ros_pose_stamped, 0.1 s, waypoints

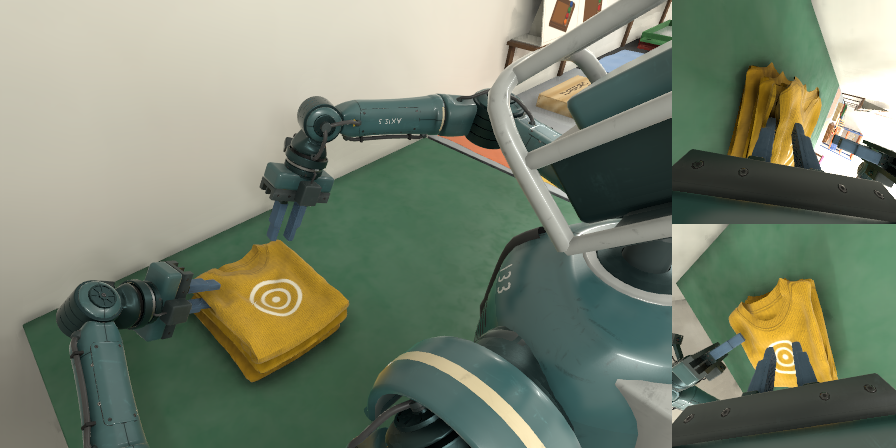R 510 92 142, 6 41 -91, -12 -90 -41, 24. L 527 237 75, 19 -80 -57, 8 -56 82, 23. Base. Camera -24 410 638, 61 -50 -62, -65 -76 -1
right_pose: {position: {x: 0.5100, y: 0.0918, z: 0.1418}, orientation: {x: -0.976, y: 0.067, z: -0.014, w: 0.209}}
right_gripper: {position: 0.0237}
left_pose: {position: {x: 0.5269, y: 0.2375, z: 0.0747}, orientation: {x: 0.881, y: 0.082, z: 0.067, w: 0.461}}
left_gripper: {position: 0.0235}
base: {forward: 0.0000, left: 0.0000, turn_left: 0.000}

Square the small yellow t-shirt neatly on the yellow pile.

right_pose: {position: {x: 0.5109, y: 0.0909, z: 0.1419}, orientation: {x: -0.975, y: 0.066, z: -0.015, w: 0.212}}
left_pose: {position: {x: 0.5256, y: 0.2360, z: 0.0787}, orientation: {x: 0.881, y: 0.079, z: 0.074, w: 0.461}}
base: {forward: -0.0002, left: 0.0003, turn_left: 0.000}
